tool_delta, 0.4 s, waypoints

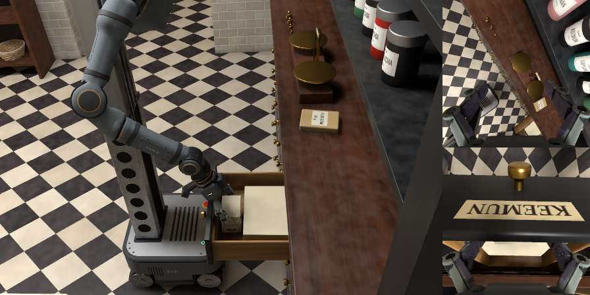R -45 1055 932, 45 89 -2, 5 0 100, 106. L 102 492 1703, 45 88 14, 80 -33 -50, 106. Camera 1899, -5 65 76, 100 7 0

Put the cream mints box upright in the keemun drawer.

R442525442499500499500 L501500500
